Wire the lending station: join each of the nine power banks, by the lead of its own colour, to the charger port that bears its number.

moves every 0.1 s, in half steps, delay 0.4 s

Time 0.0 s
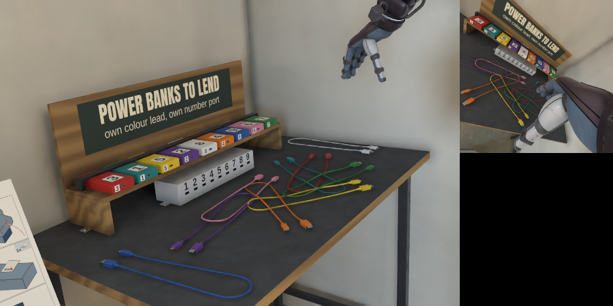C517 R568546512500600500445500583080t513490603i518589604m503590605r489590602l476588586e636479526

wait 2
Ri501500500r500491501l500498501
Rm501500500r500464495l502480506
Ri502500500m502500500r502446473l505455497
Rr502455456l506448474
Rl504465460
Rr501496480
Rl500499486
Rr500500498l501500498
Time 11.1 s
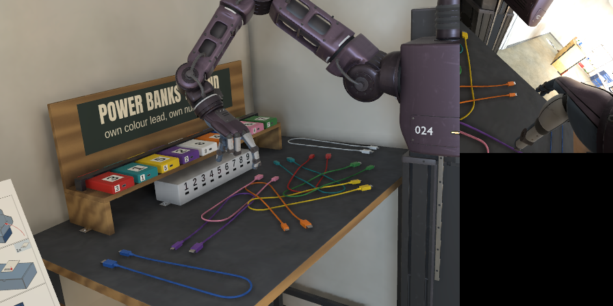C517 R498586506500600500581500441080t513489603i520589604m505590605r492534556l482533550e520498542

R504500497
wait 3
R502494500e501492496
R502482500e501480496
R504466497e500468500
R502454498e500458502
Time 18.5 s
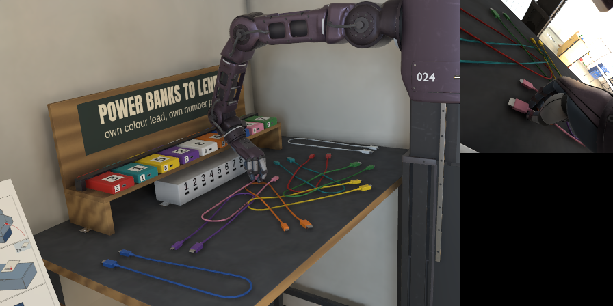C517 R509622578500600500575500434008t512531605i520546605m505557604r492534556l482533550e513522568

Rt502517493i498492497m500493499
hold
Rr500500498l500500498
Rr500500498
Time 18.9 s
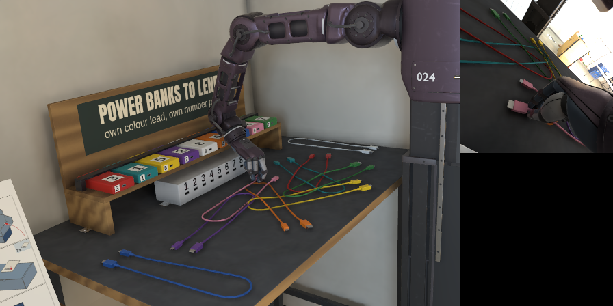C517 R509622578500600500575500434005t512533605i520545606m505557604r492534555l482533549e513522568

Rr500500498l501500498
Rr500500498l501501498
Rt504508497r500500498
Rr500500498l500500498
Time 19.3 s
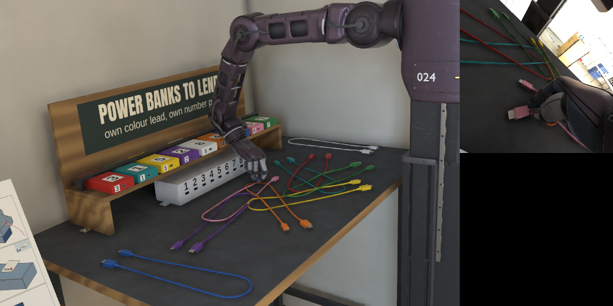C517 R510622578500600500575500434000t510540603i520544606m505555604r492534552l482533547e513522568

Rr500500498l500500498
Rr500501498
Rl500501499
R506506499
R516504498r499501499
R526504498
R534504497
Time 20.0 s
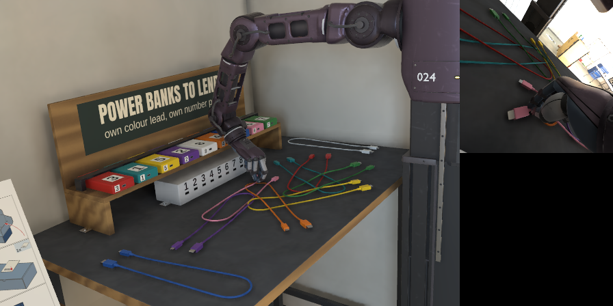C517 R510622578500600500575500434000t510540602i520543606m505555604r492534548l482534544e513522568

R536502495t504504499i499497499m500502501r500501500
R529502493r500501501l500500501
R517504495r500500502l500499502
hold
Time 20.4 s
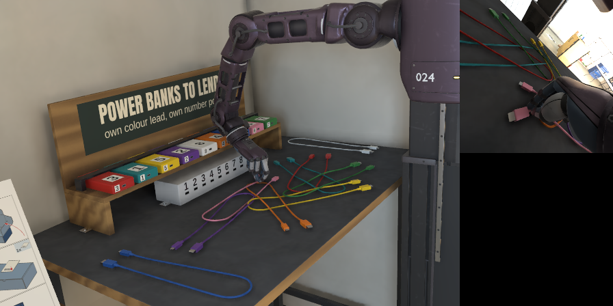C517 R512622577500600500575500434000t510539603i520542605m505551603r491535547l482535543e513519568

hold
Rr500500501
Ri499498499
Rt504500500i500502500m501503502r500500502l501500501
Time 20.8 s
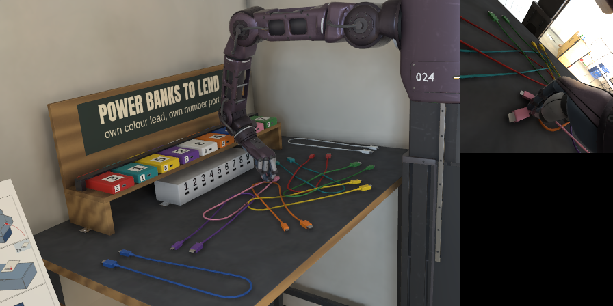C517 R517622577500600500575500434000t509539603i520541605m505551603r491535549l482534544e514518568

Rt503490501i500509501m501505502r500500503l500500501
Rt503484501i501515501m501506502r500501503l501498503
Rt503483501i501515500m500507503r500500503
Rt503485501i500513500m500508503l501499502
Ri500511500m500508504l500500501
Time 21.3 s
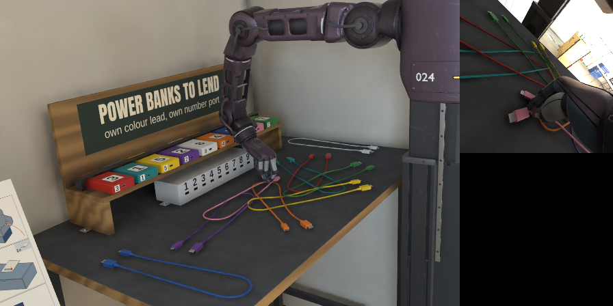C517 R517622577500600500575500434000t509538603i520542605m505551603r492535551l482534546e514518568

Rt501494500m501509504r500499501l500500501
Rm501511504l500500501
Rt500501500i500504500m501507503r500499501l500501501
R504500497t500509499i500498500m500502502l500501500
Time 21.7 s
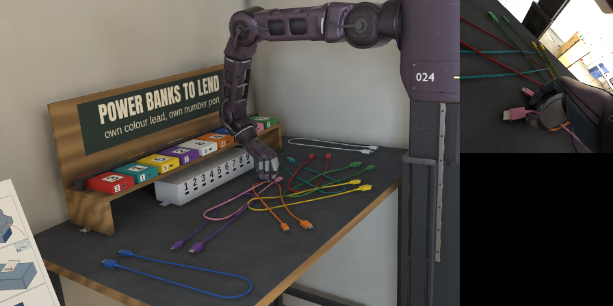C517 R517622577500600500575500434019t513522604i520557605m505551603r492535554l483532548e514518568

R504490497t500515498i499494500m500499501r500500497l500501498
R502478498t500515497i499492499m500498500r500500497l501500498
R498460500500502500500m500497499l501500498
R496450501t499491502i501500501m500505501r500500502l500500501
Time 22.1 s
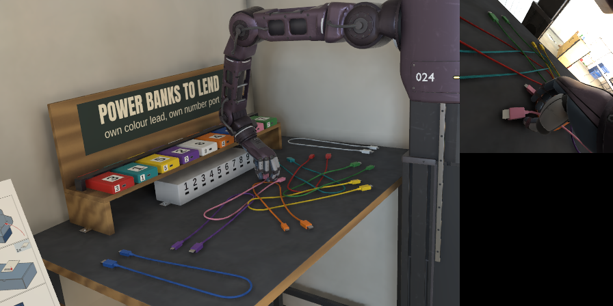C517 R517622577500600500575500434025t514519604i520562605m505552603r492534555l482532549e514518568

R496454503500502500500t499488503r500500502
R496466503500502500500
R498482500r500500502l500500502
Rr500500501
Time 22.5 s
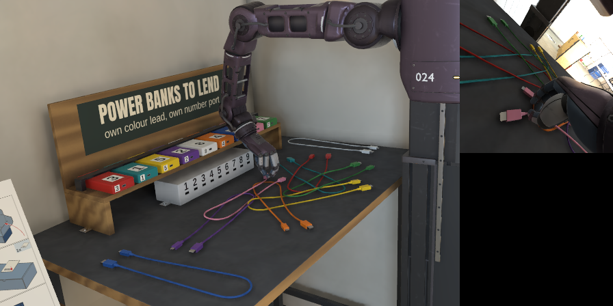C517 R517616577500600500574500433005t514534601i519555604m505550603r492534552l483533547e514511568

R502498498
hold
hold
R500500498500496500500
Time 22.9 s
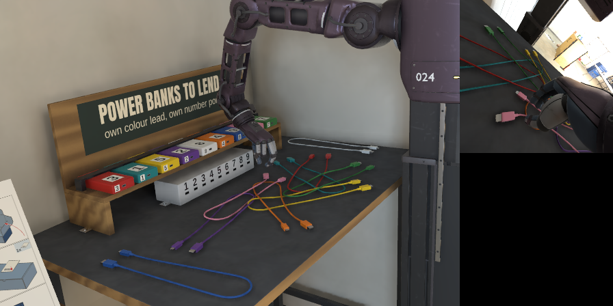C517 R516611578500600500574500432022t512522605i520557606m505556605r492534555l482533550e515508568

R500500498500490500500
R502500498500480500500
R502498500502474500500
R502498500502468500500
R500500500500466500500
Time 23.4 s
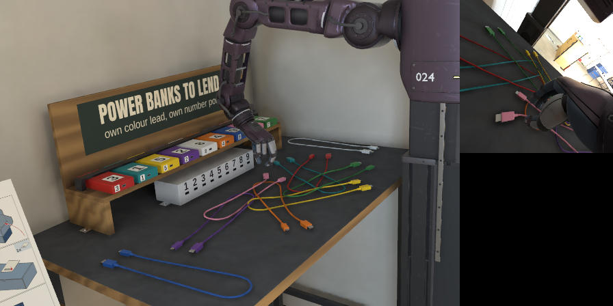C517 R516611578500600500576500435022t512522605i520557606m505556605r492534555l482533550e515508568

R502500500500466500500
R502500498500466500500
R502498498500464500500
R502498500500466500500
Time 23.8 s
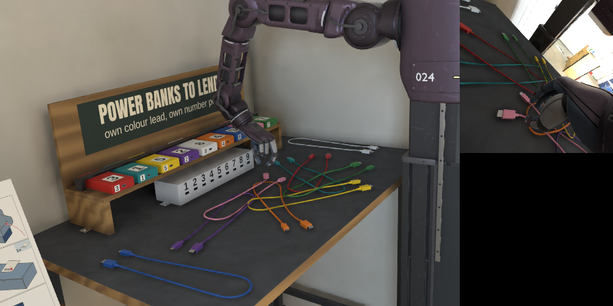C517 R516610578500600500588500453022t512522605i520557606m505556605r492534555l482533550e514507567

R502500500500468500500
R500500500500472500500
R502498500502478500500
R502498500502486500500
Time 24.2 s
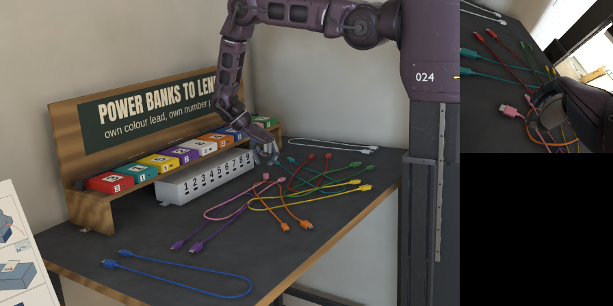C517 R516610579500600500597500477022t512522605i520557606m505556605r492534555l482533550e514506566

hold
R502500498500498500500
hold
hold
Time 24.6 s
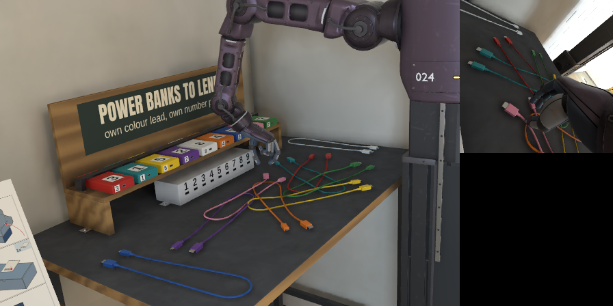C517 R516610579500600500600500493022t512522605i520557606m505556605r492534555l482533550e513505565

R503512504504500499500
R505526509508500501500
R506538513510500500500
R504544512508500501500
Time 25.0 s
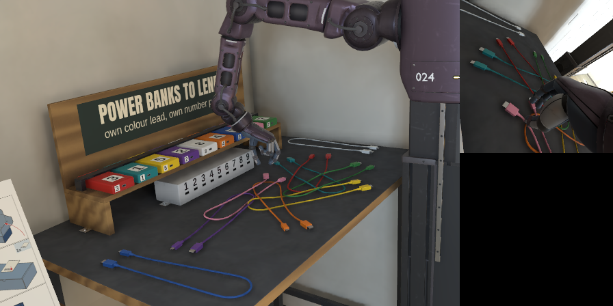C517 R516611579500600500600500494022t512522605i520557606m505556605r492534555l482533550e513505564

R503540506
R502530502502500500500
R502520498
R502512498
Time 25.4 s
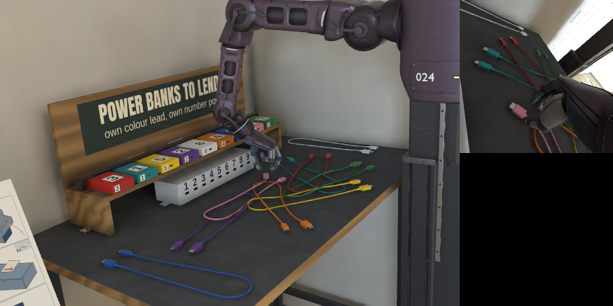C517 R517618582500600506600500495022t512522605i520557606m505556605r492534555l482533550e512512565

hold
hold
R500506498500500500500t500501500m501501501
R500502498
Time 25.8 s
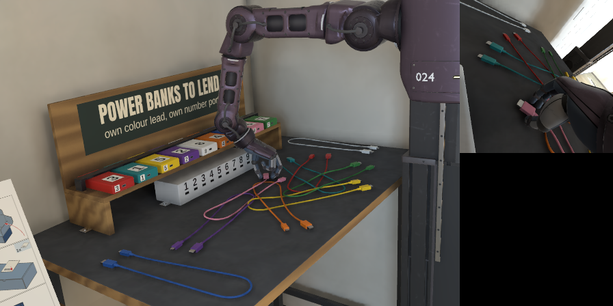C517 R517622582500600507600500495022t512522605i520557606m505556604r492534555l482533550e512517566

R500500498m501502501
R500498498i499500499
Rm500502501
R502498498
Rm500501501
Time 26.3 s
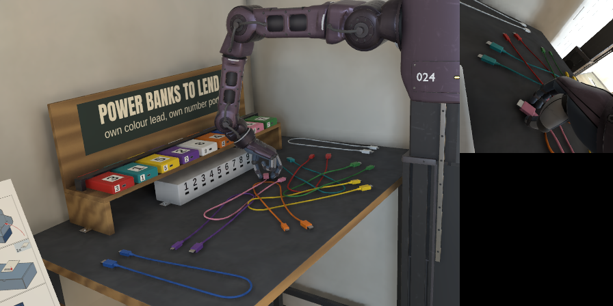C517 R517622582500600507600500495022t512522605i520557606m506556605r492534555l482533550e512516565

Ri501500501
Rt500505500i501497501m500496501
Rm500495500
Rt500505500i500494500m500494500
Rt500505500i500494500m500493499
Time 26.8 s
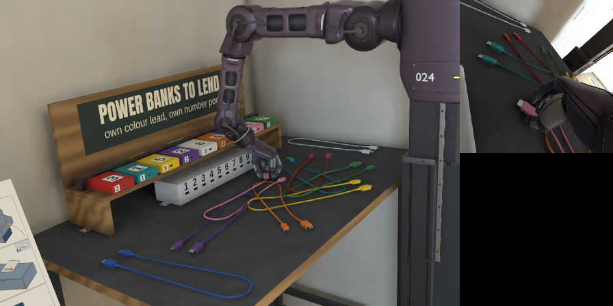C517 R517622582500600507600500495022t513522604i519557605m506557605r492534555l482533550e512516565

Rt500500499i500494500m500499500
Rt501506498i499497499m499497499
Rt502515495i498494497m499494497r500500498l500500498
Rt503523491i498492496m499490495l501500498
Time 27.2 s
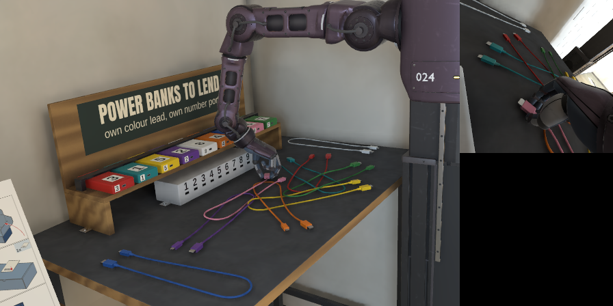C517 R517622582500600507600500495013t513526605i520553606m506552606r492534555l482533550e512516565

Rt503523491i498490496r500500497
Rt502518493i499491497l501501498
Rt501513496i499491497m500493497r500500498l501500498
Rr500500498
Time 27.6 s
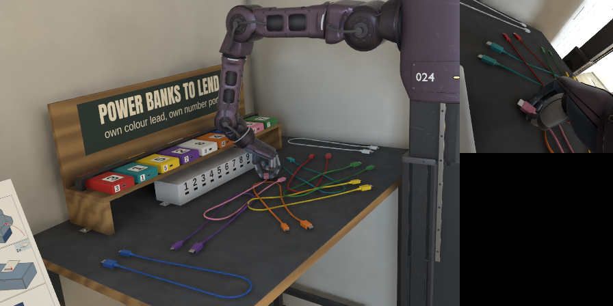C517 R517622582500600507600500495011t513528604i520552605m505551605r492534554l482533549e512516565

Rr500500498l500500498
Rt502514495i498492497r500500498l500500498
hold
Rr500500498l500500498
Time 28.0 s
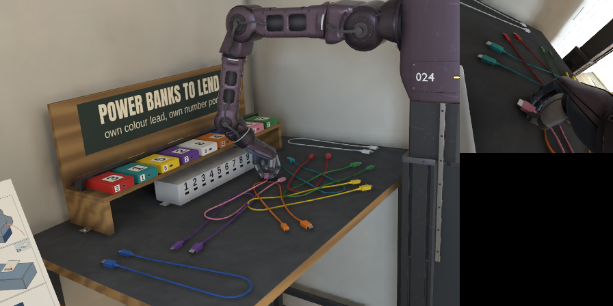C517 R517622582500600507600500495010t512528604i521551605m505551605r492534552l483533547e512516565

hold
Rt502511497i499494499m500495498
Rt501504499i500498499m500498499r500500501l500500501
Rt500499500i500501500m500501500
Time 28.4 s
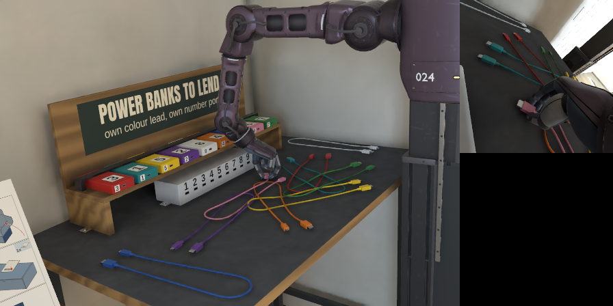C517 R517622582500600507600500495010t512528604i520551605m505551605r492534549l482533544e512516565

Rt500497500i500503500m500503500
Rt500495500i500505500m500506500
Rm500505500
Rt500497500m500504500r500500502l500500501
Ri499501500r500500503l501499502
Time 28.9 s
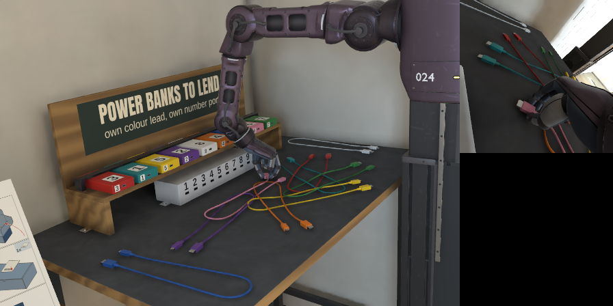C517 R517622582500600507600500495012t512527604i521553605m506551605r492534550l482533545e512516565

Rt501499500r500500503
Rt501499500r500501503l500499502
Rr500500502
Rl500500501
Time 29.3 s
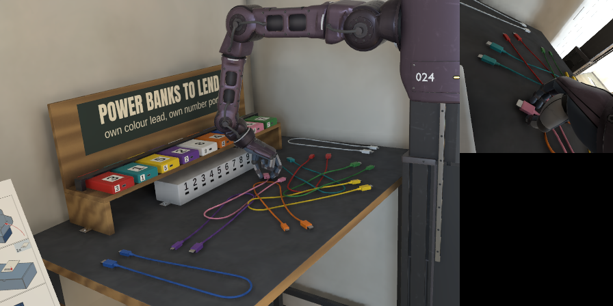C517 R517622582500600507600500495021t512523604i521557605m506557605r492533551l482533545e512516565

Rl500500501
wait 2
R502498500500498500500l500501501
R502498500500494500500
R502498500500490500500r500500501
R502498500500488500500
R502500500500490500500l500500501
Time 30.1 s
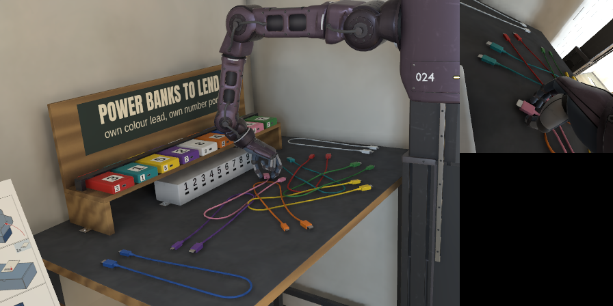C517 R517622582500600507600500495022t513522604i520557605m506557605r492533554l482532549e512516565

R502500500
R502500500500498500500
hold
hold
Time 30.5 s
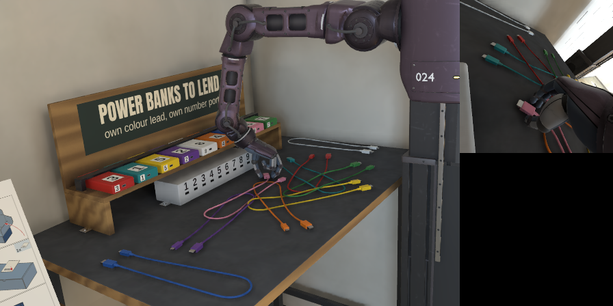C517 R517622583500600507600500502022t513522604i520557605m506557605r492533555l482533549e512516565

hold
Rt500504500i500495500m500495500
hold
Ri500495500m500495500
Rt500503500i500495500m500495500
Rt500499500i500495500m500495500
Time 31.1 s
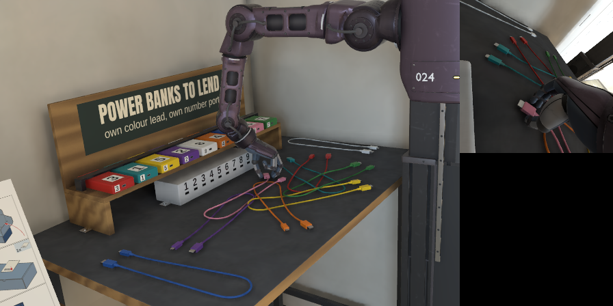C517 R518622583500600507600500503022t513522604i520557605m506557605r492533555l482533550e512516565

Ri500499500m500499500
Rt501509497i499497498m499497498r500500499l500500499
Rt502519494i499494497m499495497r500500498l501500498
Rt502523491i499491496m499491495r500500497
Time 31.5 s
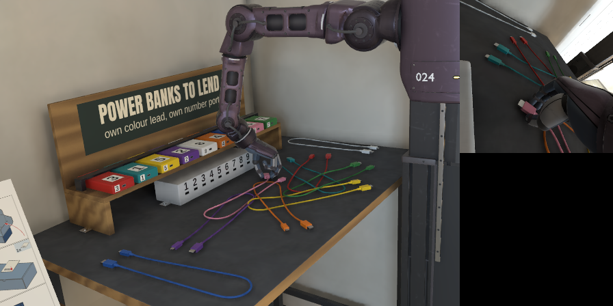C517 R518622583500600507600500503014t513525604i520551606m506552605r492533555l482533550e512516565

Rt502521493i499490497l501500498
Ri498489496m500490496r500500498l500500498
Rt501512496i498492497m500494497r500500498l500500498
Rm500493497r500500498l500500498
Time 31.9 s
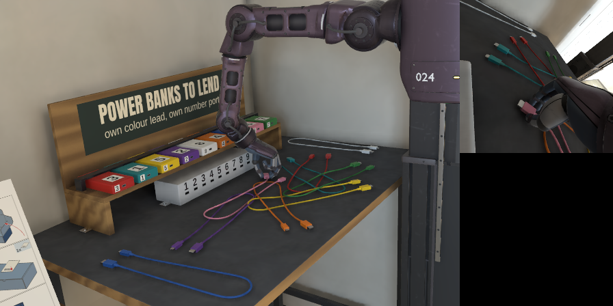C517 R517622583500600507600500503011t513527604i520551605m505551605r492533554l482533549e512516565

Rr500500498
Rt502512496r500500498l500501498
hold
hold
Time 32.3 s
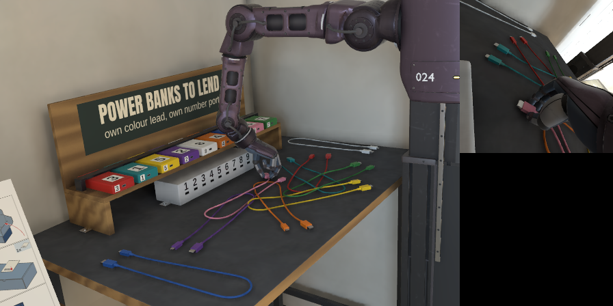C517 R518622583500600507600500503010t512528604i520551605m505551605r492533551l482533547e512516565

R502488498r499501499l500501498
R502472498
R502448500496498501500
R502434498492496499500r500501499
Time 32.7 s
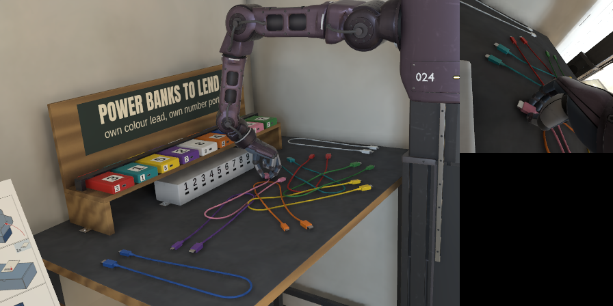C517 R518622583500600507600500503010t512528604i520550605m505550605r492533549l482534545e512516565

R498436488490486500500
R496448476492476499500
R495470470496468499500
R495488468500466500500t503515495i498491497r500501499
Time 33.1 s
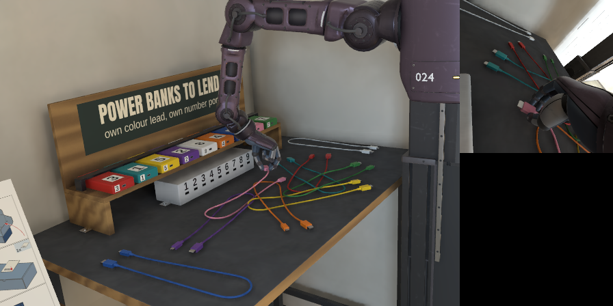C517 R518613583500600504600500505010t512528604i520550605m505550605r491534548l482535543e512507564

R495498468500464500500t503513496i498492497
R495500468500464500500t503515495i498491497
R495500468500466500500t502513496i498492497e495498491
R497500466500464500500t502513496m500494497
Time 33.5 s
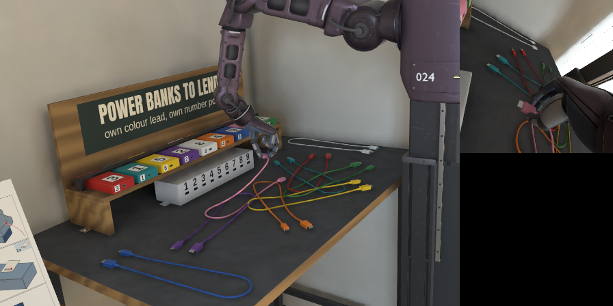C517 R517605578500600500597500526010t512528604i520550605m505550605r492535548l482535543e513498561

R497500466500464500500
R495500468500464500500
R495498468500466500500
R495502468500466500500
